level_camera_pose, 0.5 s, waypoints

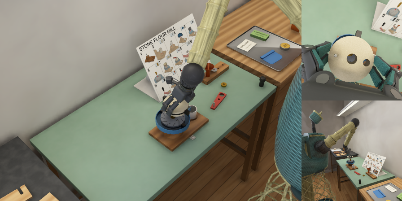R 73 1111 1151, -25 93 27, 71 -1 70, 109. Base. Camera 1299, -2 69 73, 100 3 0
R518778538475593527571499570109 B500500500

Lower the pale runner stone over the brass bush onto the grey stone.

R515783539475593527571499570096
